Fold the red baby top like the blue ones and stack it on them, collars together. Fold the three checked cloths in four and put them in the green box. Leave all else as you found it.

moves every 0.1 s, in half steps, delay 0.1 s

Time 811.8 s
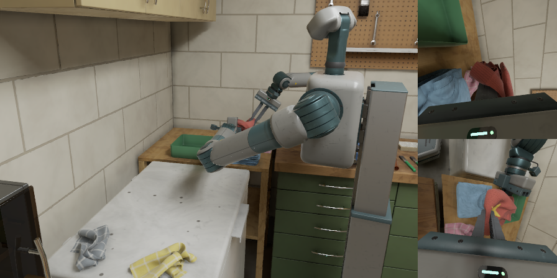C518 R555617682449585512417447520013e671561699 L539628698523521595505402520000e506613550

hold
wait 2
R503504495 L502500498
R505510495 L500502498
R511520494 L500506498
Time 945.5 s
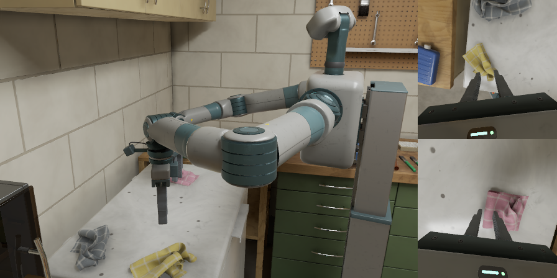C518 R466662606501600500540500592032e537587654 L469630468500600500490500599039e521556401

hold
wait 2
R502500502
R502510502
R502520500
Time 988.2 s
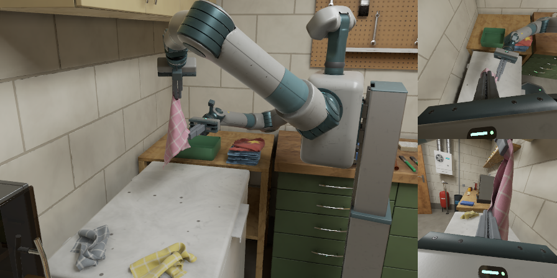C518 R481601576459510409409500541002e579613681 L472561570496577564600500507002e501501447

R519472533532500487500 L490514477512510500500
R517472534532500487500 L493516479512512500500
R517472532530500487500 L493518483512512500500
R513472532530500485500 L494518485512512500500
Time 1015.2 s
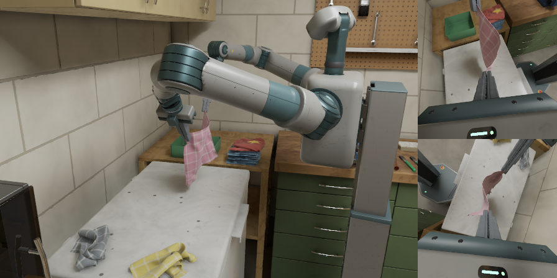C518 R497585609480594471402480504002e569534688 L481601565521581555593501463002e488522448

R530530509495524493500 L511492492478502514500e499470533
R528528510495524493500 L511492492478502514500
R528528510495524493500 L513492492478500514500
R530528507495524493500 L515494494478500514500e502462540
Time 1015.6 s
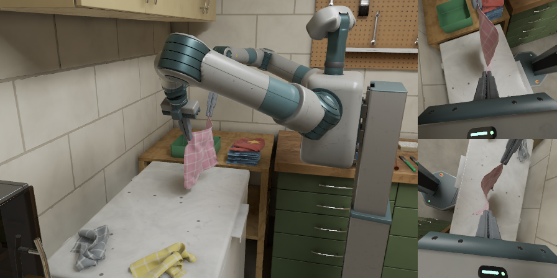C518 R501590610480594471403485518002e573536691 L483600564515589544592503462002e488517453

R527528506495522493500 L515494494478500514500e500472538
R527526506495522493500 L515494494478500514500e499474543
R523524506495522493500 L514494496480500511500e503468544
R521522505497520494500 L514494498481500511500
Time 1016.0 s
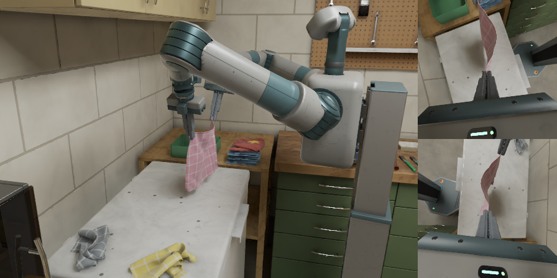C518 R506595612480594471406490532002e576538693 L485599563508594532592505462002e489511459

R519518503497516494500 L512496498485502508500
R514512502497512496500 L510496498489502508500
R508506501 L506498497
hold
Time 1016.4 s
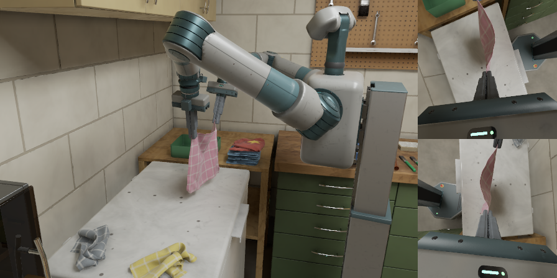C518 R508598612480594471409493541002e578539695 L487599563503597524592506460002e490505466

hold
hold
hold
hold
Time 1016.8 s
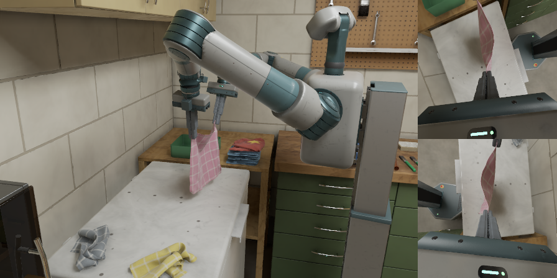C518 R508599612480594471409493541002e579540695 L486599562503597523591507460002e490504467

hold
hold
R501498496 L502498498
hold
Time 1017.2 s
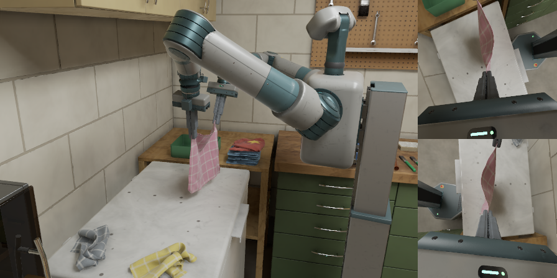C518 R509599612480594471409493541002e579540695 L486599562503597523591507460002e490504467

R501498496
hold
hold
hold
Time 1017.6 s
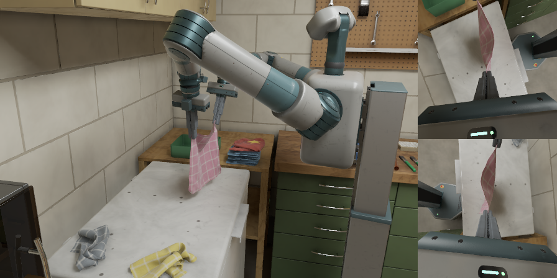C518 R508599612480594471409493541002e578540695 L486599562503597523591507460002e490504466

hold
hold
hold
hold
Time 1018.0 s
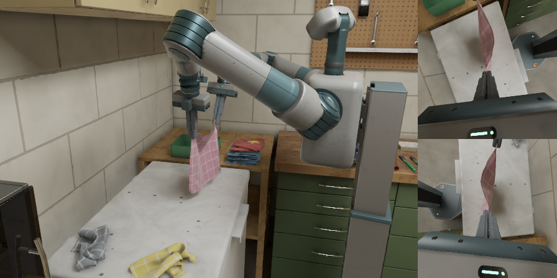C518 R508599612480594471409493541002e578540695 L486598562503597523591507460002e490504466

hold
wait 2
R502502500 L502504498
R502508500 L502510498
R500516502500500498500 L499518496498500498500
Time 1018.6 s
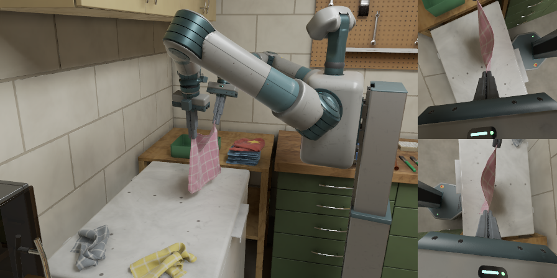C518 R508599612480594471409493541002e578540695 L486599562503597523591507460002e490504466

R500524502 L497524496
R497530505499500496500e494514501 L495530497497500496500
R495534507499500496500 L492536499
R489536508497500496500 L488538502499500496500e475538510
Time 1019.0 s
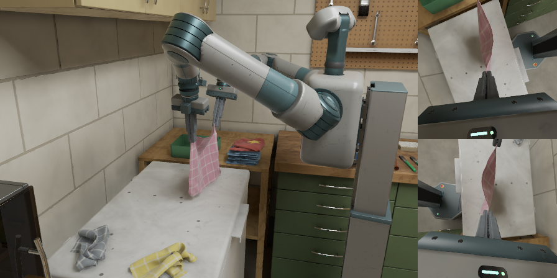C518 R508602612481594471409495541002e578542695 L486602562504597522592505460002e489506467

R485538510497500496500 L483538505499500496500e471552509
R478538512497500496500 L475538508499500496500e470554513
R470540515499500496500 L467540511497500496500e471548521
R464540516499500496500 L464540516e474542528
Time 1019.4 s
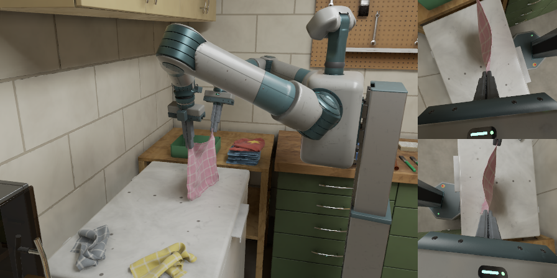C518 R506609614484594469409498541002e577545695 L483609563507597521592503460002e484513469

R460542516499500496500 L462540518497500496500e477538532
R460540516 L460540518e479538532
R458540519500500498500 L460540516499500496500e479538534
R458540519498500498500 L458542517
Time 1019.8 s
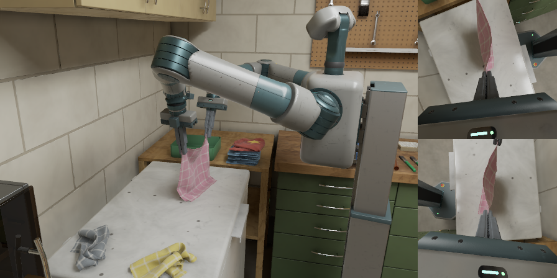C518 R499616617487594469409500541002e573550693 L476616566509598520592500460002e481519473

R456542519497500496500 L456542519499500496500
R456542519 L456542519
R456542519499500496500 L456542519497500496500
R458540519 L458540519
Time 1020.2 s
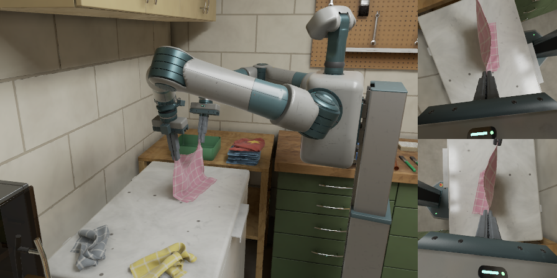C518 R491624621489594467409503540002e569555691 L469624569512597519591497460002e477526478

R460538516500500498500 L458538519500500498500
R460538518 L460538516
R462538516500500500500 L460538516
R460538516 L462538516
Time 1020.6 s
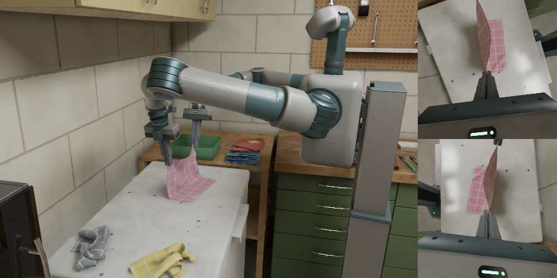C518 R484631624491594467409505540002e564559688 L461631572514597519591495460002e475533484

R462538516 L462538516
R462536516 L462536516
R464534518 L462536516
R466532515 L466532515e494534537
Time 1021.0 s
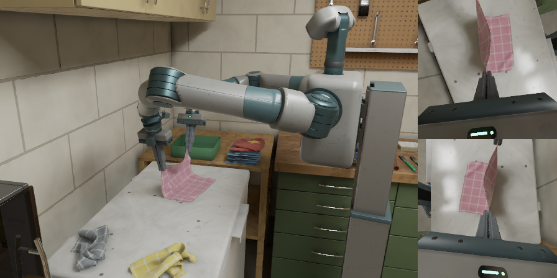C518 R477637627491594467408505540002e560564685 L454638575514597519591495459002e473539488

R470528513 L470528513e494532537
R475522510 L477522510e496524529
R483516507 L483516507
L490508504
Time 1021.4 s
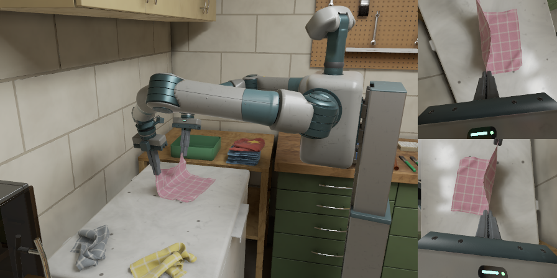C518 R471643629491594467408505540002e557567682 L449643578514597519591495459002e472544493

R498504502 L496504501
hold
hold
hold
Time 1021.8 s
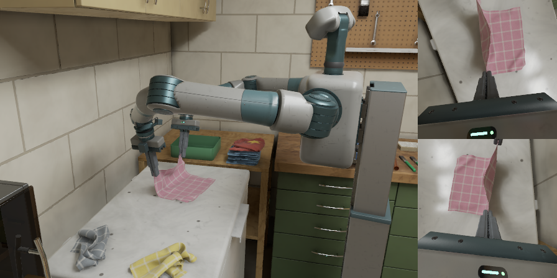C518 R470644630490594467408505540002e556568682 L447644578513597519591495460002e472545494

hold
R506494497500500502500 L506496497500500502500
R510492496501500504500 L511494494501500504500
R515490494503502508500 L515490492503500508500
R521490493506502511500e519486517 L520490489504498512500
R526490488506502513500 L526490488506498513500
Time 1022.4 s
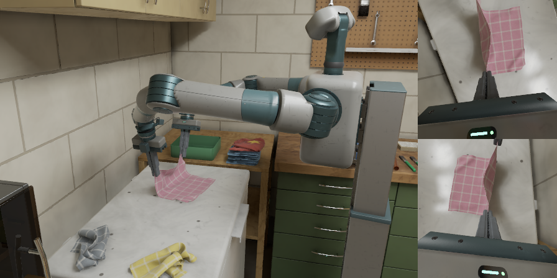C518 R471644630488594468409503540002e558567683 L448644578511597519591497460002e472544493

R532492487506502515500 L530490485506498515500
R534494486506502515500 L534494483507500517500e505482465
R536496486507502517500 L536494482509498517500e503496457
R538498484507502517500 L540500482509498517500e501512455
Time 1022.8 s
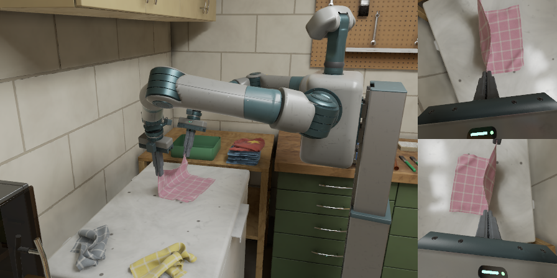C518 R475643628480594472409493541002e563565687 L452643576502597523592507461002e473538487

R542502481507504517500 L540502482509498517500e501516455
R543506479507504517500 L544506481509498519500e502514459
R546512481507504519500 L546510481509498519500e500524464
R546514481507502519500 L546512481509498519500e500534462
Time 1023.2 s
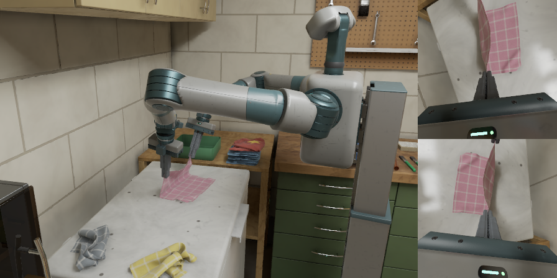C518 R482643625470592476411482543002e569564692 L459643572492596527591518462002e474539479

R546516481507502519500 L546514483509498519500e499540468
R543516479507504517500 L544518481509498517500
R540518482507504517500 L540518484509498517500
R540522482507504517500 L538524482506498515500
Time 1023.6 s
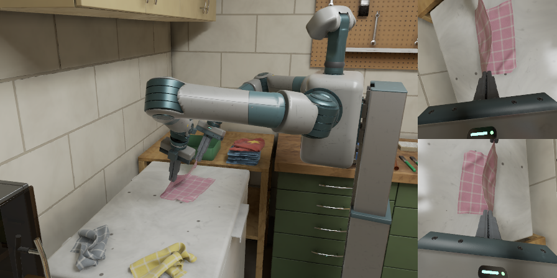C518 R489646622459589481415470543002e574567695 L466646569481593532588530465002e474544472

R538526484507502517500 L538526484506498515500
R536528484506502515500 L536528484506498515500
R532528485506502515500 L534528486508498515500
R530530485506502513500e510542498 L532528487506498515500
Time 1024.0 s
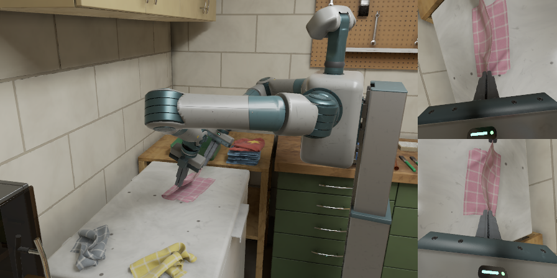C518 R495650619451586485419461543002e578573696 L472650567473589535586539467002e474552469

R528532485504502512500e510542496 L530530487506500513500e499550496
R528532487504502510500e510540496 L526532488506500511500e502546498
R527532490504502510500e512540496 L524532488506500509500e502546498
R523528490504502510500 L523530490503498508500e501548496
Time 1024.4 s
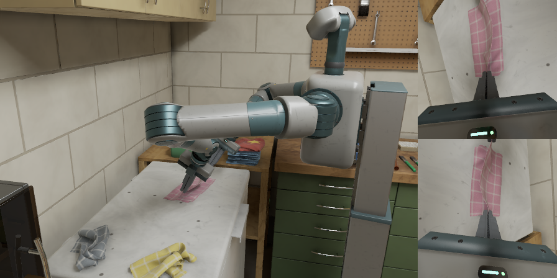C518 R500656617445582488422454543002e580580696 L477656565466586539583547469002e474560467

R517524493503502508500 L519526491503498506500e505552495
R513520494 L513520494e507548491
R511518494 L509516494503500504500e508542485
R509514494500500502500 L508512497e507534491
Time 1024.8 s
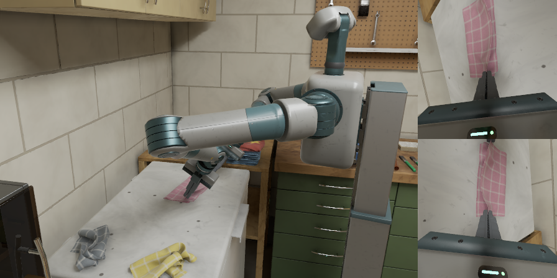C518 R503660616441580490425450543002e582586695 L480660563462584540581550471002e475568466

R508510497 L508510497501500504500
R506506499501500504500 L506506499
R502502500 L504504499500500502500
R502500500
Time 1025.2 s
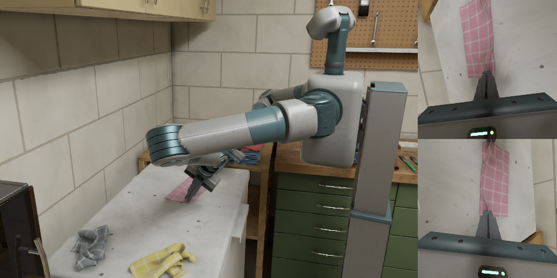C518 R504663615440580490425449543002e583589695 L481663563461583540580552471002e475573465

hold
hold
hold
R502498500500500498510 L504498499500500500510
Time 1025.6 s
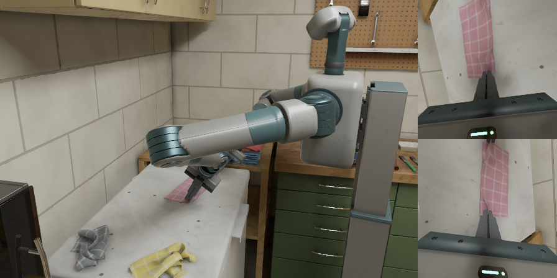C518 R504663615439579491426448543002e583589695 L481663563461583540580552471002e475574465

R502498500500500498507 L504498499500500498507
R502498500500500498509 L504496499
R504498497500500498500 L502496498500500498500
R504496497499500496505 L504494497500500498511
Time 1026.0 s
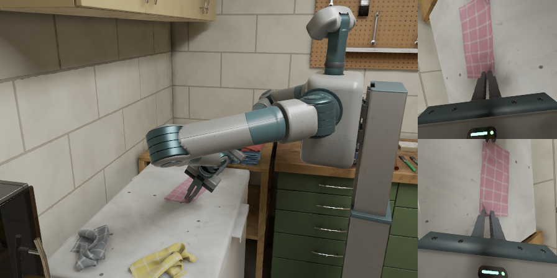C518 R504663615440580490425449543013e583589695 L481663563462583540581551471007e475573465

R506494497 L506494497499500496500
R508492497499500496500 L508492497497502494500
R515490494499500494500 L515488494497502492500
R523484492496500490500 L523484490495502493500
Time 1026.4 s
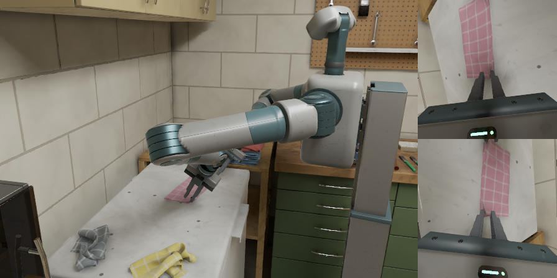C518 R505662615442581490424451543018e582588695 L482662562464584540582549470018e475572464

R532478487496498488500 L532478487494500491500
R536472484496498488503 L536474484494500491500e496468501
R534472485496496490500 L534472486496500488500
R526474486498496490500 L526474488496498488504
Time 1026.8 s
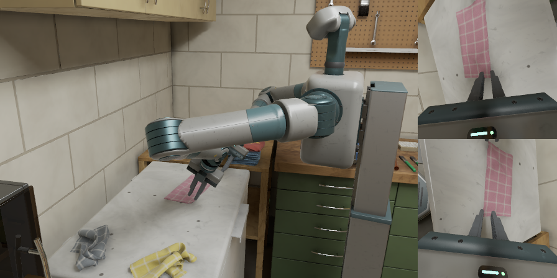C518 R510659613447584488421457543021e582585695 L487658560468587537584544468018e475569464

R518478485505488493500 L515476494496488486500
R508478487514480496504 L504478501498476484503
R504480485520472497500 L495480507497466482500
R502480486522470497503e455458485 L490480512497464480500
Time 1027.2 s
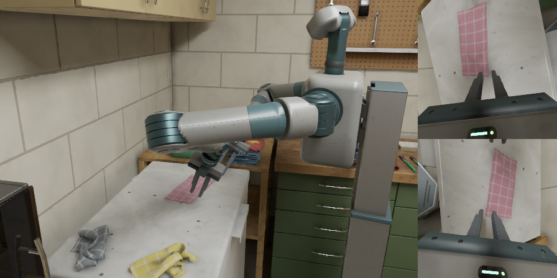C518 R512655611451586487416458536025e580580695 L489655559473590533590536475025e475564464

R504482485522470497500e455454485 L488480514497464480500
R502482486522470499500 L485480519499464482505
R502482486522470499500 L483480521499462482500
R502484486522470499505 L481480523497462482503
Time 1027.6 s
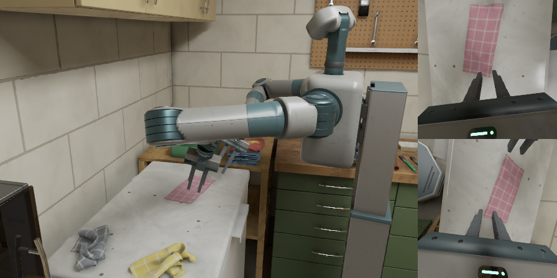C518 R512652608454588490411456515028e573574693 L486652562477594527597525495030e474562468

R502484486522470497500 L478482526497464482500e491482536
R502486486522470497503 L478484526497464482500
R501486484522470499500 L478486528499464482500
R501488484522470499500 L480488527499464482505
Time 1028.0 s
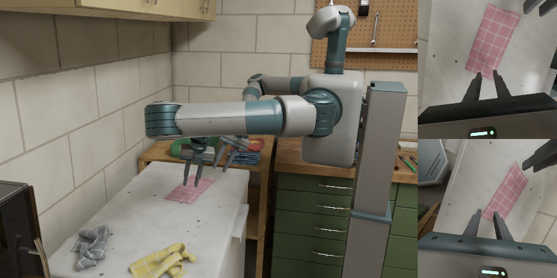C518 R512650606457590493410457493036e566567689 L483649567482596521598515516033e473559474

R501488482522470499500 L480490529499464482500
R501488482522472499505 L482490529497464482500
R501490482522470499500 L484494529498464484500
R501490480522470497503 L485496531496464486503
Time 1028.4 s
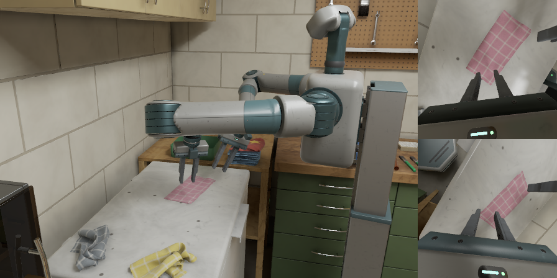C518 R512648603458591498413460472041e559562684 L479648571489598516593504536038e472559479

R498492476522470497500e452460455 L487500534496464490500e494504550
R494492473521470495503e449458449 L488500538497466492500e495502556
R491492471521470495500 L488504542495468495500e496502561
R489492469521468495503 L487506547495468495503
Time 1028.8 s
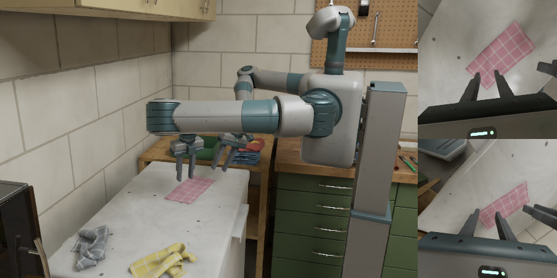C518 R511647599461592502419466452047e551556677 L476648577492599512584500555041e471559487

R489492467522468497500 L488510551495466495500
R486494466522468497500 L490512552495466495500
R486494466521470495500 L490514552495466495500
R483494466521470495505 L492516550495468495503
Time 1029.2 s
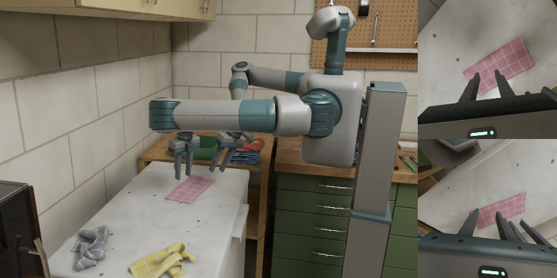C518 R509646594462592507429476434050e543551668 L474650586494600508572499570044e471561497

R485494466521470495500 L491516548495468495500
R483494468522468497503 L493516544495468495500
R485494472522468497500 L493516535495466495500
R486496476522470497500 L496518529495468495500
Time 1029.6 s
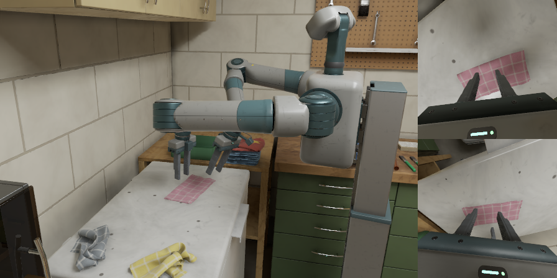C518 R506645588463592512442487420058e536546657 L472653594497600503557499582047e472564508

R489496481520472497500 L497518521495470495500
R490498485518476497500 L498518512497476496503
R490500489512482498500 L499520506498484498500
R493502491508490499503 L500522502
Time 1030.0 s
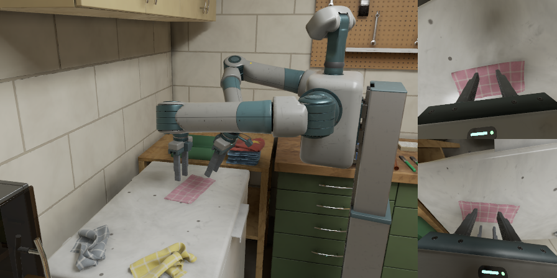C518 R503645585463591516455498411058e532543649 L472656597500600500542500591050e474567515

R493502493504494501500 L500522500
R495504495 L502520500
L502518500
R498502498500498500500 L502514500
